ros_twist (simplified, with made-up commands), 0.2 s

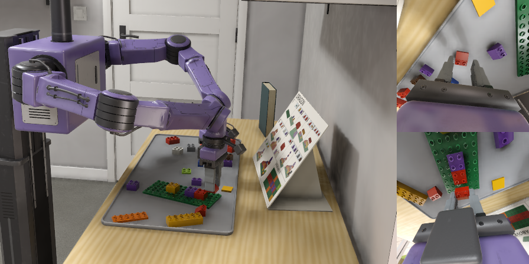R 541 -102 63, 0 0 -100, 28 96 0, 31. L 520 90 51, 0 0 -100, -79 -62 0, 42. Base. Camera 688 -1427 655, -14 94 -31, 99 15 3

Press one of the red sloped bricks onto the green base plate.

right_twist: {linear: {x: -0.005, y: -0.002, z: -0.059}, angular: {x: 0.00, y: 0.00, z: 0.00}}
right_gripper: {position: 0.000}
left_twist: {linear: {x: 0.000, y: 0.000, z: 0.000}, angular: {x: 0.00, y: 0.00, z: 0.00}}
left_gripper: {position: 0.042}
cmd_vel: {linear: {x: 0.000, y: 0.000}, angular: {z: 0.00}}
